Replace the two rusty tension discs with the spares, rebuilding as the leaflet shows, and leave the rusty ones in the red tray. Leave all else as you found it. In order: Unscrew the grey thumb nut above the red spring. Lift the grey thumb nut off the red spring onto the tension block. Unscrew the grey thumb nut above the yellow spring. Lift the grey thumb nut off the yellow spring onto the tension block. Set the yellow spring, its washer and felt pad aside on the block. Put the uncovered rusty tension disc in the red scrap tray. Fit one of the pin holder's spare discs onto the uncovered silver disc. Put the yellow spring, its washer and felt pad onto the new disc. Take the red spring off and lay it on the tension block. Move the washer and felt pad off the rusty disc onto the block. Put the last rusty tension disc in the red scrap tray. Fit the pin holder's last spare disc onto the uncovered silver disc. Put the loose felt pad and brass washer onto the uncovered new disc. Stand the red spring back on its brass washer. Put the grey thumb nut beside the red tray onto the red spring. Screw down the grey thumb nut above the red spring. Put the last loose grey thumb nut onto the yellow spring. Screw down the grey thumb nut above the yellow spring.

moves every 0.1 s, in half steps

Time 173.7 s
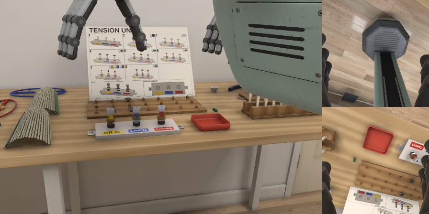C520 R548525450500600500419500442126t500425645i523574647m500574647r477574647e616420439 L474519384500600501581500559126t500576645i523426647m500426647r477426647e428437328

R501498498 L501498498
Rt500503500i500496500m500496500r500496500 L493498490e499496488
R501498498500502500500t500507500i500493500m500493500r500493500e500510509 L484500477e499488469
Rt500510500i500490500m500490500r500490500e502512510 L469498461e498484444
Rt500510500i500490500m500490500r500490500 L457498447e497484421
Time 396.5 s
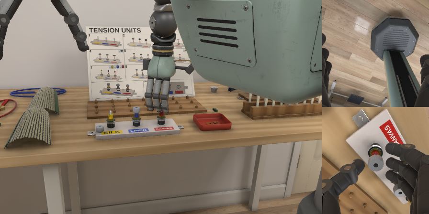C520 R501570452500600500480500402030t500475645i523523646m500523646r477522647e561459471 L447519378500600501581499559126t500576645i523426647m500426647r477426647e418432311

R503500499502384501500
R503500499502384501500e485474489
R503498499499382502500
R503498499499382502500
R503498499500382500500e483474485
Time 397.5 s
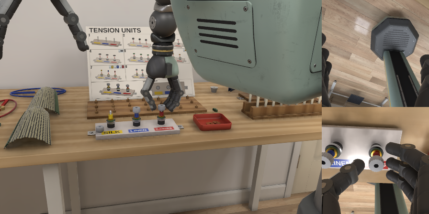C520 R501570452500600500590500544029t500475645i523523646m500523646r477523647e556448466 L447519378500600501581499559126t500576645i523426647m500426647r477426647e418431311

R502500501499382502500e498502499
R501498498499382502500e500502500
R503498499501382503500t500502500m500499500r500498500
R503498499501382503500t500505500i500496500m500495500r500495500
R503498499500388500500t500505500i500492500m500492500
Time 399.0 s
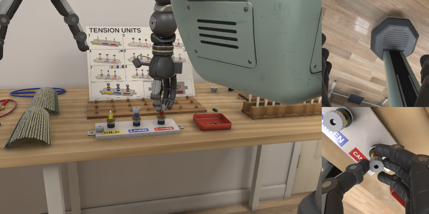C520 R501570451500600500549500587016t500484644i523508644m500518647r477509644e560455470 L447519378500600501581499559126t500576645i523426647m500426647r477426647e418432311

R504498502501616498500r500499500
R504498502500618500500t500514494
R504498502500618500500
R504498500498618499500e506520505
R503498499498618499500m500487496
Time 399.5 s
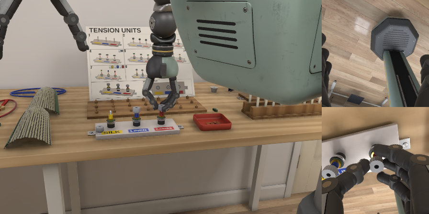C520 R501570452500600500600500495016t500484644i523507643m500518647r477508644e563462472 L447519378500600501581499559126t500576645i523426647m500426647r477426647e418432311

R503498499501618498500e501512503
R503498499501618498500
R504498497500618500500
R504498497500618500500e506522505
R502498496500618500500
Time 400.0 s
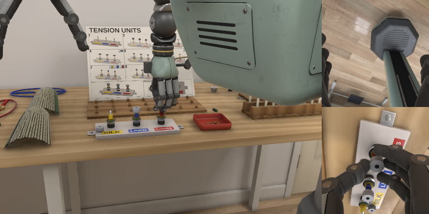C520 R501570452500600500539500408016t500485644i523507643m500518647r477508644e564467474 L447519378500600501581499559126t500576645i523426647m500426647r477426647e418432311

R501498498500618500500e503514504
R499498497500616500500e496498498
R499498497500618500500
R499498497500618500500e498502499
R498498499500616500500e495494497
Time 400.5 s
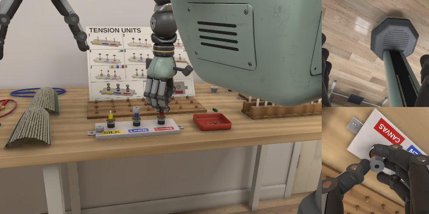C520 R502570452500600500434500425015t500485644i523507643m500518647r477508644e565469474 L447519378500600501581499559126t500576645i523426647m500426647r477426647e418432311

R496498498500618500500e493490497
R496498498500618500500
R496498500500618500500e499506502
R497498501500620500500t500510496m500489496r500499500e496494498
R497498501500620500500t500503499m500496499r500499500
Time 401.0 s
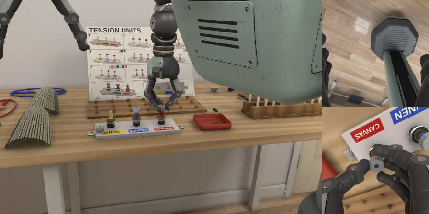C520 R502570451500600499404500526016t500484644i523507643m500518647r477508644e565468474 L447519378500600501581499559126t500576645i523426647m500426647r477426647e418432311

R496498503500610500500t500500499m500501500r500501500
R498498504500568500500t500500499i500501500e501508503
R499500502502516501500t500501499i500502500m500502500r500502500
R498498499502454501500t500501499m500502500r500502500
R501498498502406501500t500500499i500504500m500504500r500504500
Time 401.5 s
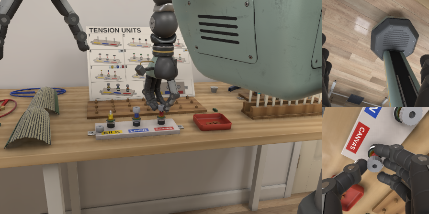C520 R501570452500600500420500560021t500481645i523508643m500519647r477509644e565470474 L447519378500600501581499559126t500576645i523426647m500426647r477426647e418431311

R502498501502386501500t500495500i500510502m500506500r500510502e492476494
R502498501500380500500t500494500i500512502m500504500r500511502
R503498499500380500500t500494500i500510502m500501499r500509502
R501498498499382502500t500498500i500507501r500506501e490474493
R503500499499382502500i500504501m500499500
